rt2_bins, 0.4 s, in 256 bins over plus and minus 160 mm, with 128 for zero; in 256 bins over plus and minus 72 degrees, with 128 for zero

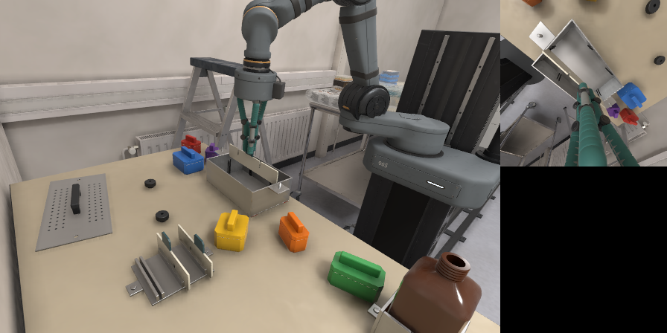R 433 -268 130, -1 -2 -100, 100 -2 -1, 7. Base. Camera 876 233 409, -60 -66 -45, -76 64 7

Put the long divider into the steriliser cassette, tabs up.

0 128 128 120 128 128 128 255 128 128 128
